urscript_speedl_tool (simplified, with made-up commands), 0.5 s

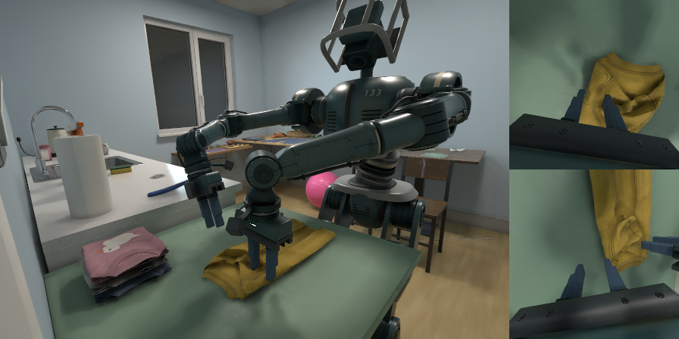R -115 268 581, 24 94 -25, 66 -35 -67, 36. L 1 308 442, -3 100 4, -70 -5 72, 34. Base. Camera 1182, -1 23 97, 100 5 0

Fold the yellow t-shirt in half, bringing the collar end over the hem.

right: speedl(in_tool([0.000, 0.000, 0.000, 0.00, 0.00, 0.00]), a=5)
right: rq_move(171)
left: speedl(in_tool([0.001, -0.002, 0.025, 0.00, 0.00, 0.00]), a=5)
left: rq_move(176)
set_base([0.000, 0.000, 0.000])
